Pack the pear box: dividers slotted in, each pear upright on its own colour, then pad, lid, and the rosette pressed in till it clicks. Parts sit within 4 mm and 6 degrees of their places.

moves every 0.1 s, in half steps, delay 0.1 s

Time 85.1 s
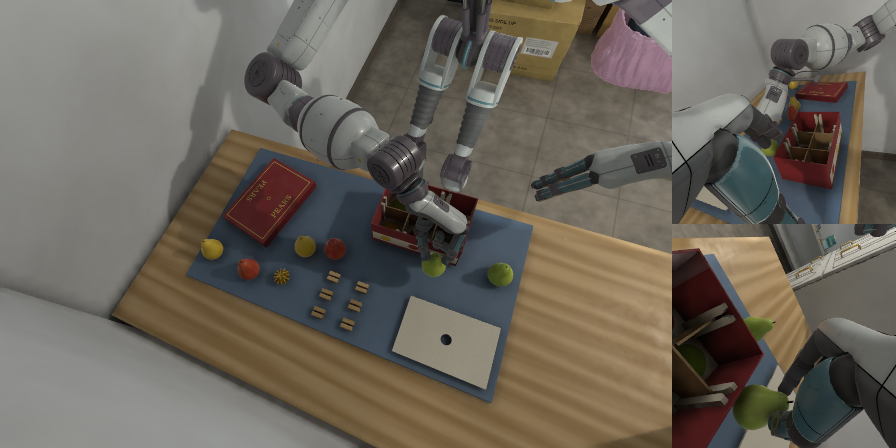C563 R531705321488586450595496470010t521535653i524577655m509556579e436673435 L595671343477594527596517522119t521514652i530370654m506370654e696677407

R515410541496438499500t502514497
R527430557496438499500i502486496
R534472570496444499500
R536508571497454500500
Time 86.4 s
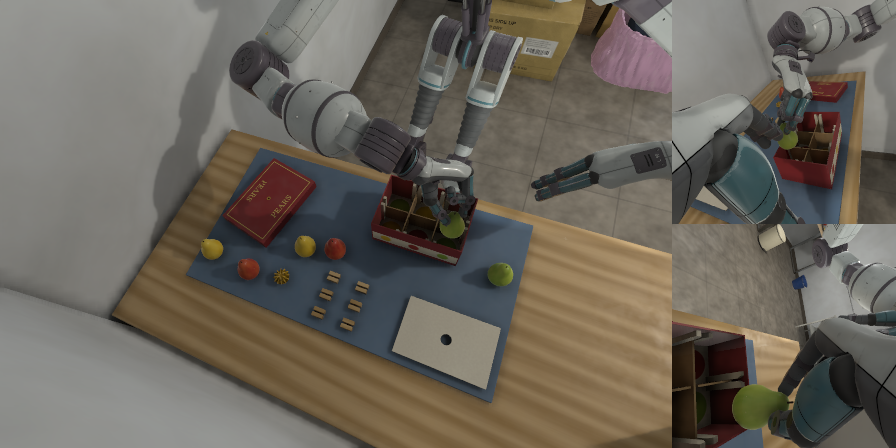C563 R541691340523583449593496536010t521535653i524576654m509556579e430664435 L595671343477594527596517522119t521514652i530370654m506370654e696677407

R499556501
R499566501499500501500
R501570501
R500564500
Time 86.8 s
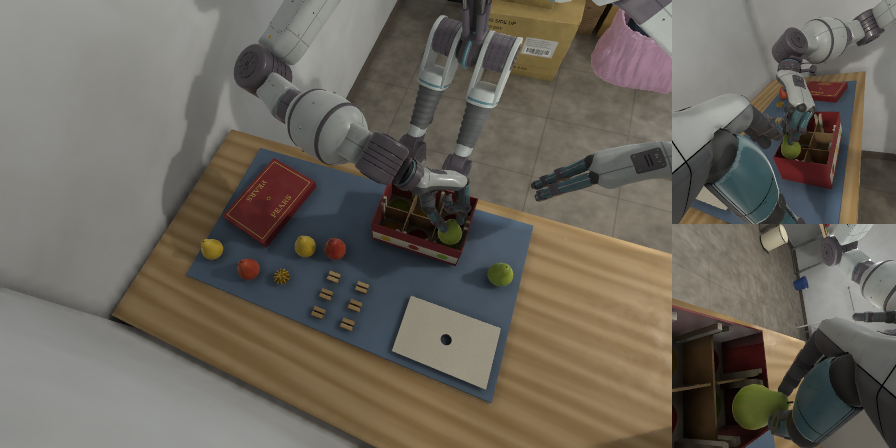C563 R541702340524582449593496537010t521535653i524576654m509556579e431669437 L595671343477594527596517522119t521514652i530370654m506370654e697677407

R500556500
R500542500
R501530501
R500516500
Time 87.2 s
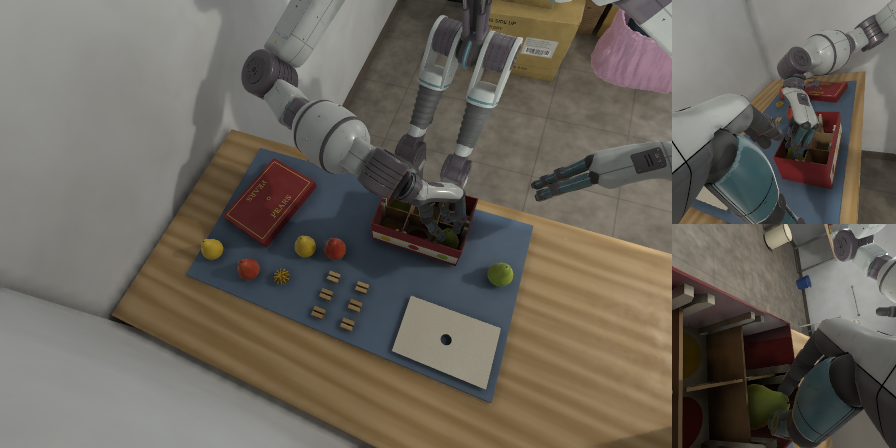C563 R541714340524582448593496537010t521535653i524576654m509556579e433675440 L595671343477594527596517522119t521514652i530370654m506370654e697677407

hold
hold
hold
R500502500
R500508500501502499500
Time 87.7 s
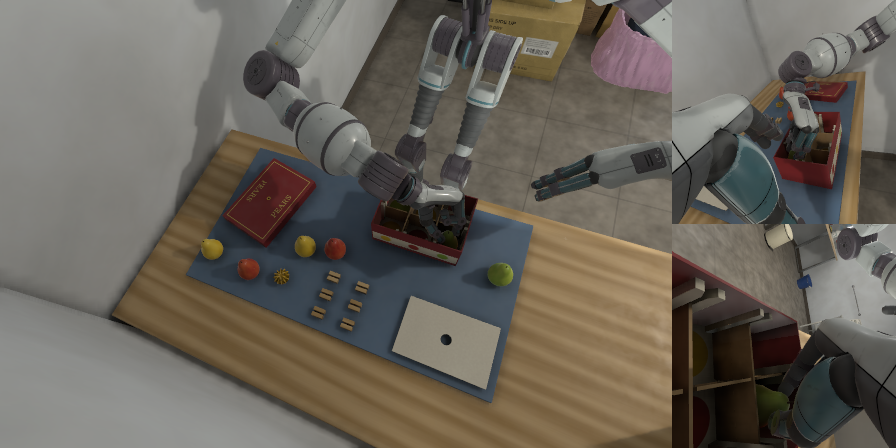C563 R541716340524582448593496537010t521535653i524576654m509556579e434676441 L595671343477594527596517522119t521514652i530370654m506370654e697677407

R500508500
R500506500t502511497i501490497
R500502500t501504499i501497499
Rt500499500i500501500
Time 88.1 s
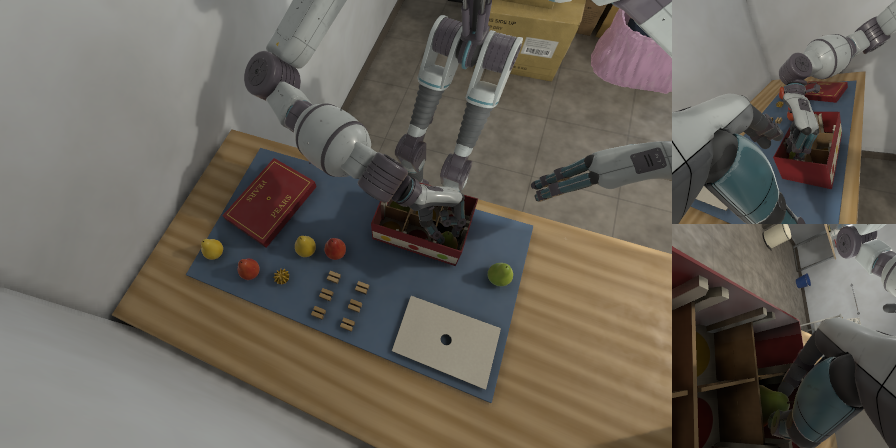C563 R541718340524582448593495536010t521535653i524576654m509556579e434677441 L595671343477594527596517522119t521514652i530370654m506370654e697677407

hold
Rt500499500
Rt500499500i500501500
Rt500497500i499503500
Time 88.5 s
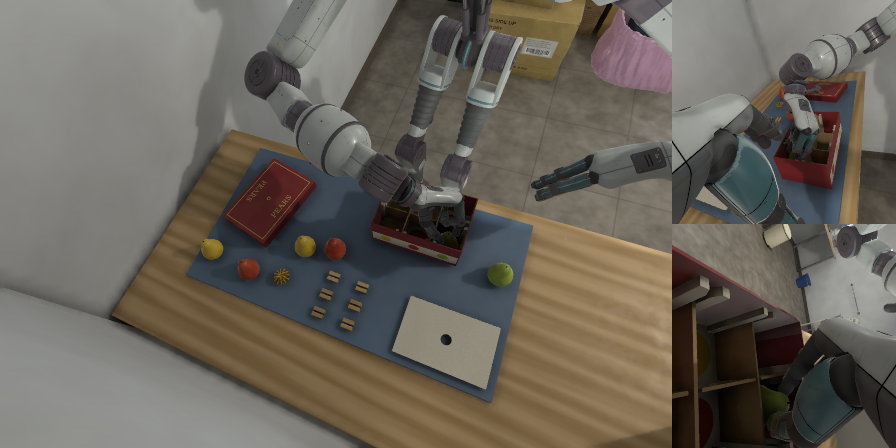C563 R541718340524582448593495536013t521533653i524578655m509556579e434677441 L595671343477594527596517522119t521514652i530370654m506370654e697677407

Rt500496500i499504500
Rt500497500i499504500m500500501
Rt501500500m500499507
Ri500502500m500500507
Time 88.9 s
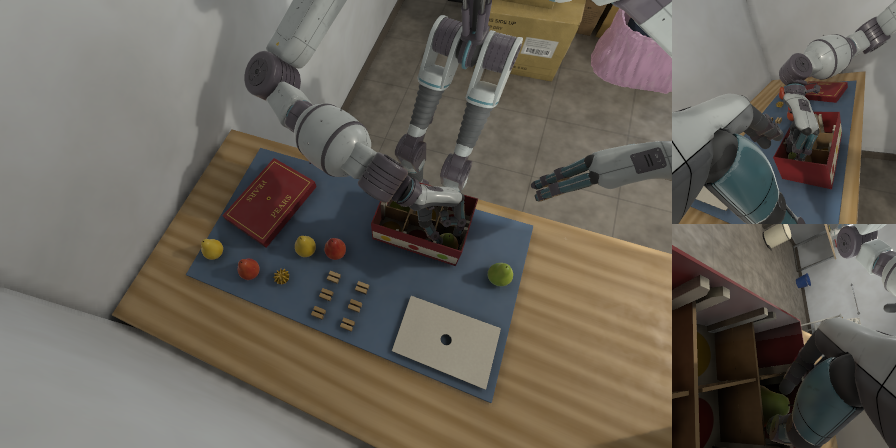C563 R541718340524582448593495536018t521530653i523582655m509556579e434677441 L595671343477594527596517522119t521514652i530370654m506370654e697677407

Rt500502500m500499505
Rm500498505
Rt500501500m500498505
Rm500499505
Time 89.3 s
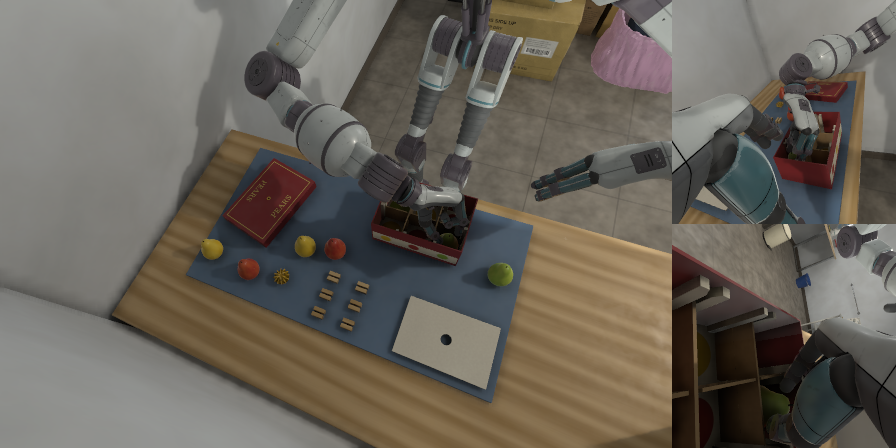C563 R541718340524582448593495536017t521531653i523584655m509555585e434677441 L595671343477594527596517522119t521514652i530370654m506370654e697677407

R500498500e496492496
R500488500m500501502
R500474500m500501502
R500456500
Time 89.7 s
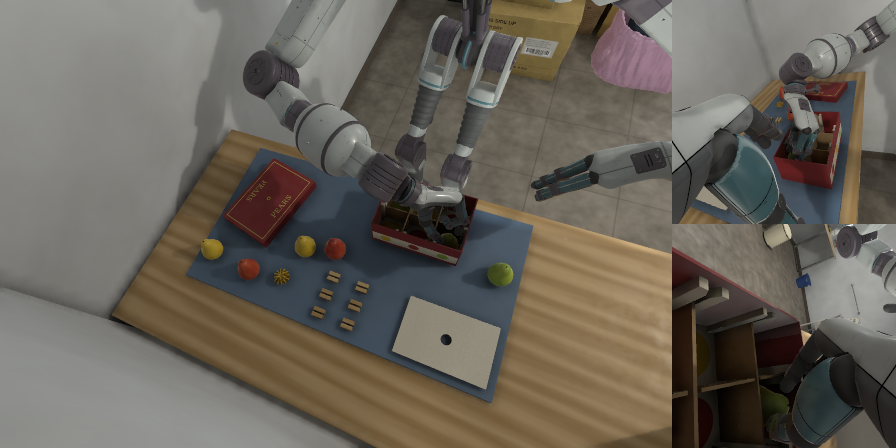C563 R541717340524582448593495536016t521532653i523584655m509553591e434675441 L595671343477594527596517522119t521514652i530370654m506370654e697677407

R497442500
R486432500500506500500m500501501
R470434504501514501500t500499500i500502500
R435446505503530500500t500495500i499505500
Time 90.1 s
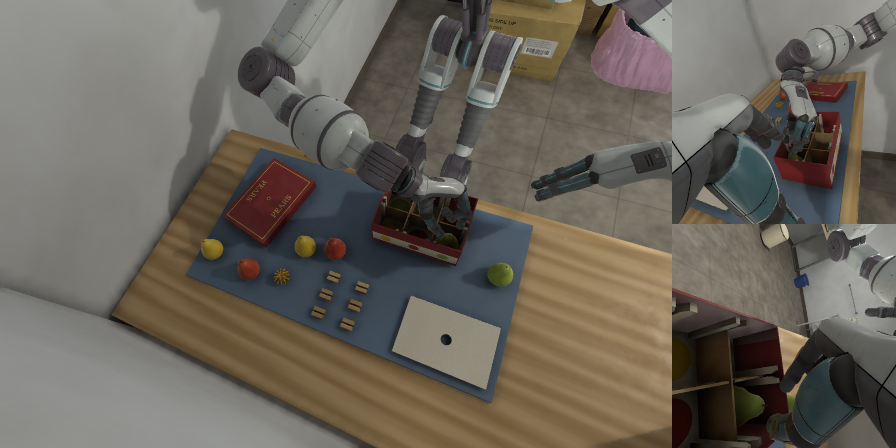C563 R541708340524582448593495535017t521532653i523584655m509554592e431671439 L595671343477594527596517522119t521514652i530370654m506370654e697677407

R404464507501544499500i499505500e442474567
R391482508503554497500t500496500
R394490505501556499500
R402498506501558499500
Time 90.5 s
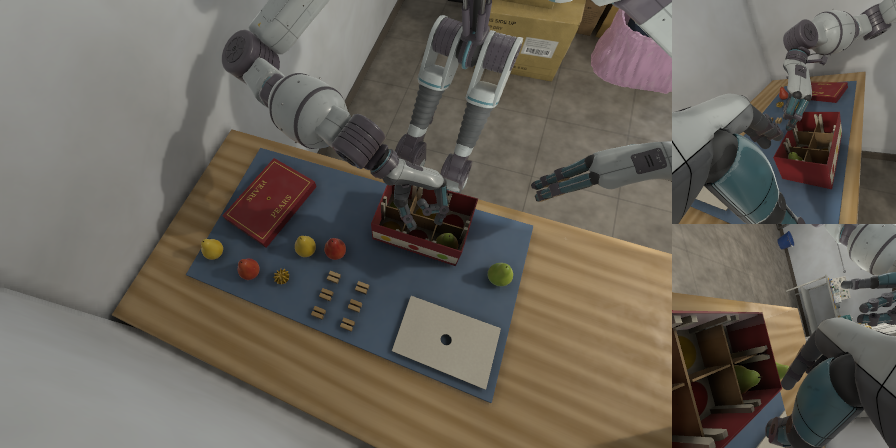C563 R525698341510583445599495512023t521527653i522589655m509555593e421666450 L595671343477594527596517522119t521514652i530370654m506370654e696677407

R409500504501558499500
R412502501501558499500
R414506503503558500500
R412506501503560500500
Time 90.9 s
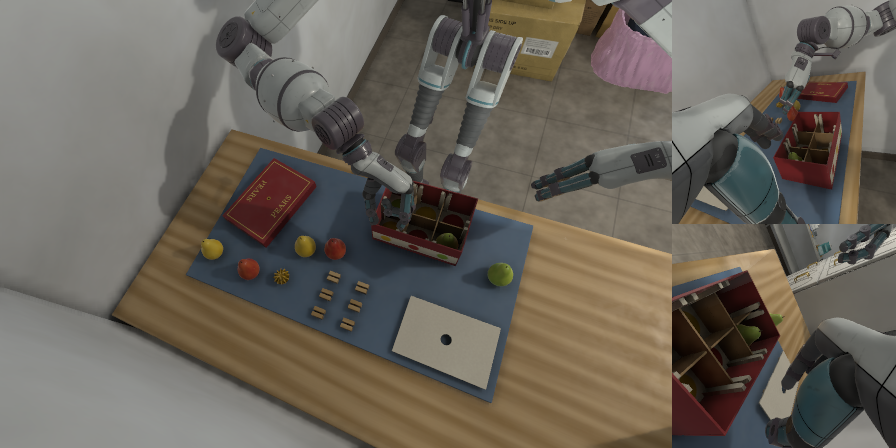C563 R502697342487584448594494466024t521527653i522589655m509555593e416667464 L595671343477594527596517522119t521514652i530370654m506370654e696677407

R412506501503560500500
R409510501503560500500
R405514500501558501500
R398518498501558501500
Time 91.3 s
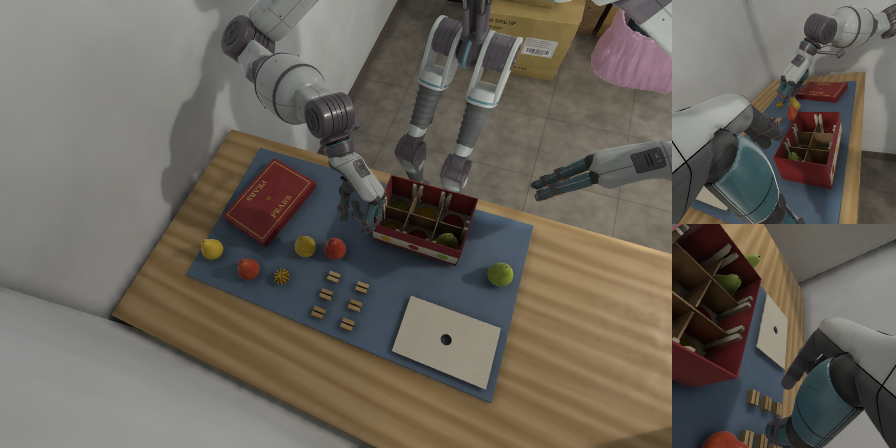C563 R483699343468586460571494430024t521527653i522589655m509555593e417672472 L595671343477594527596517522119t521514652i530370654m506370654e696677407

R394522500503558500500
R400526500503550500500
R415528499503538503500
R441528499503524503500
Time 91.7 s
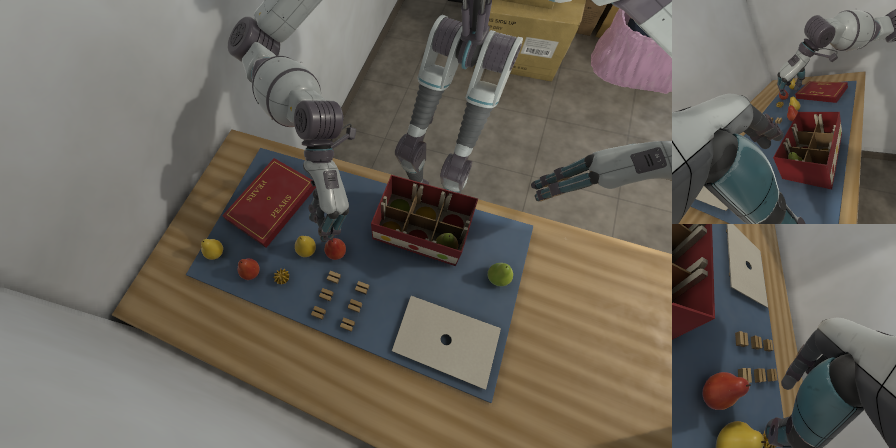C563 R461703343457587477539495408025t521527653i522589655m509555593e418677477 L595671343477594527596517522119t521514652i530370654m506370654e697677407

R467524498501514501500
R484514498
hold
hold
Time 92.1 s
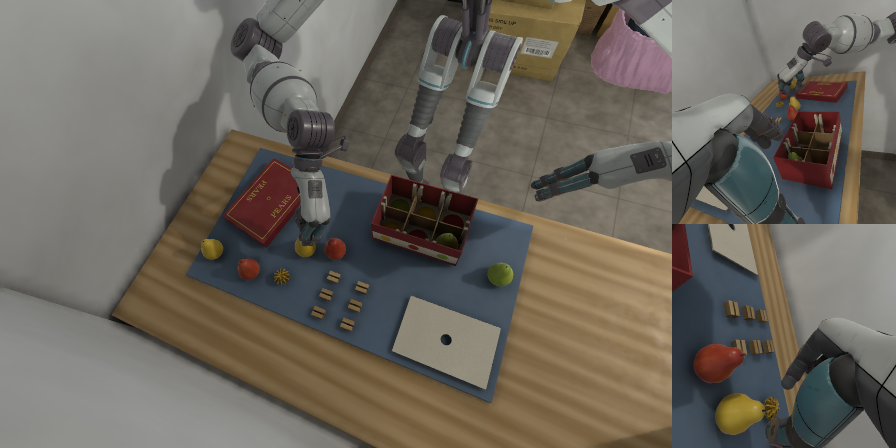C563 R452707343454587483528496404025t521527653i522589655m509555593e419679478 L595671343477594527596517522119t521514652i530370654m506370654e697677407

hold
R499516499
R494530497
R490548496e504508510
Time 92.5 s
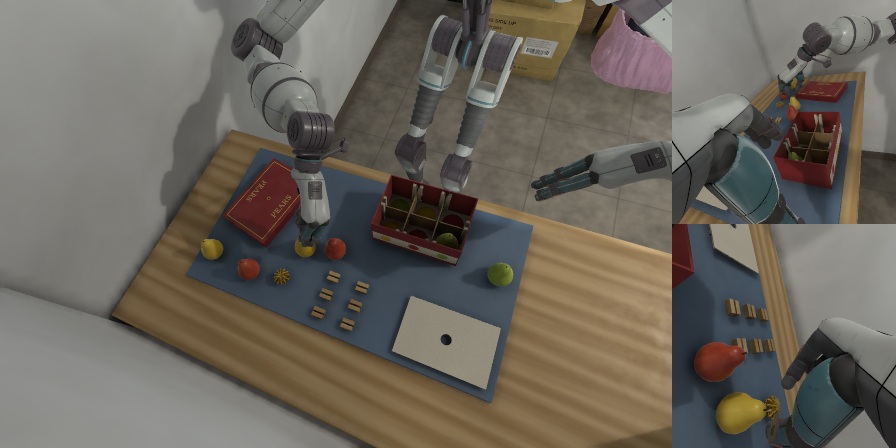C563 R452709343453587483528497404025t521527653i522589655m509555593e420679478 L595671343477594527596517522119t521514652i530370654m506370654e697677407

R487552496499500501500
R489544497
R493530498
R496512499
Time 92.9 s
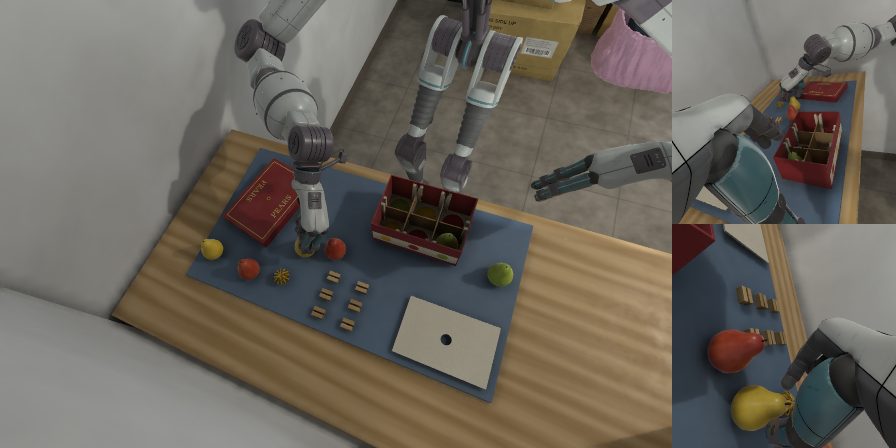C563 R449719342453587483528496404025t521527653i522589655m509555593e421681480 L595671343477594527596517522119t521514652i530370654m506370654e697677407

R500506500
hold
Rt500503500i500498500
Rt500507500i500495500
Ri500495500
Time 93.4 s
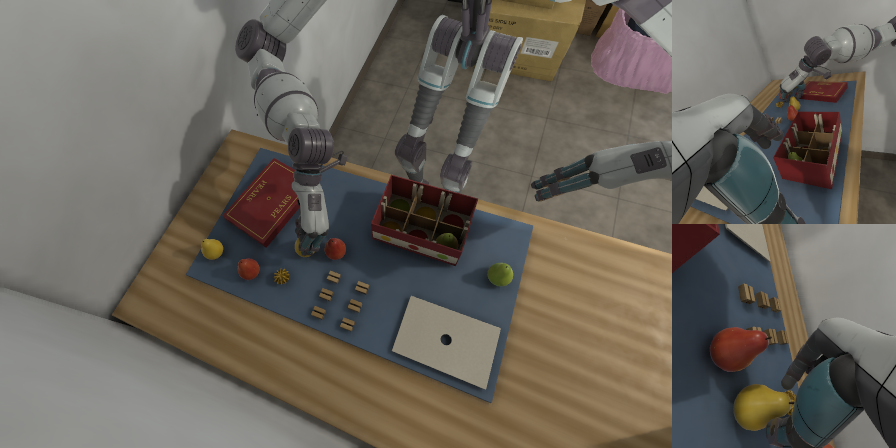C563 R449720342453587483528496404024t521527653i522589655m509555593e421682480 L595671343477594527596517522119t521514652i530370654m506370654e697677407

Rt500505500i501494500
Rt500505500i501494500
Ri501494500
Rt500501500i500495500
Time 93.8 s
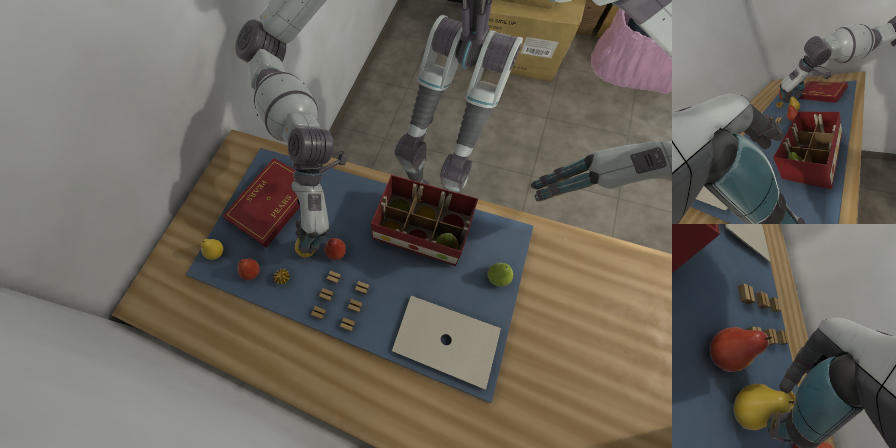C563 R449720342453587483528496404015t521533653i523583655m509555593e421682480 L595671343477594527596517522119t521514652i530370654m506370654e697677407

Rt500502499i500497499
Rt501508498i501493498m500500497
Rt502515496i502489496m500499496
Rt501515496i502487496
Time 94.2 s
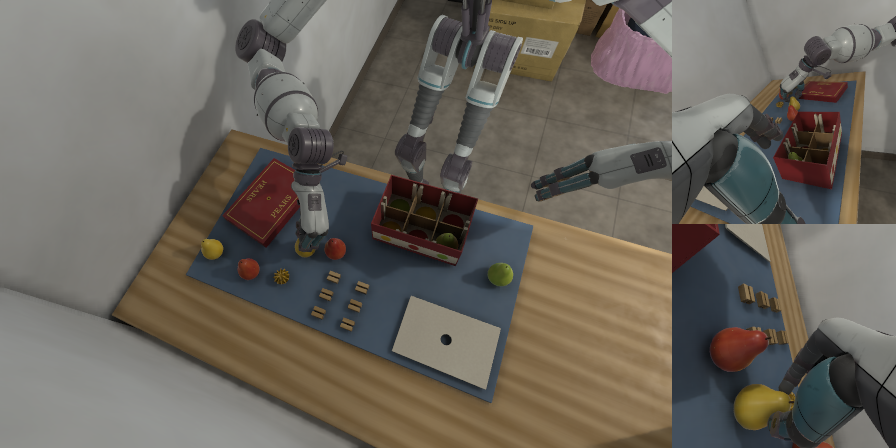C563 R449720342453587483528496404011t521535653i523579655m509555593e421682480 L595671343477594527596517522119t521514652i530370654m506370654e697677407

Rm500500496
Rm500500496
Rm500500496
Rm500500496
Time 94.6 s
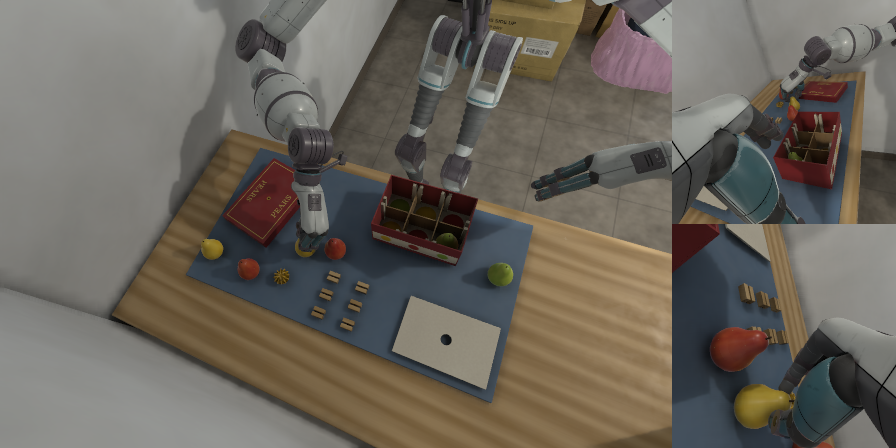C563 R449720342453587483528496404009t521537653i523579654m509554587e421682480 L595671343477594527596517522119t521514652i530370654m506370654e697677407

hold
R500494500m500500496
R500486500
R500472500m500500496
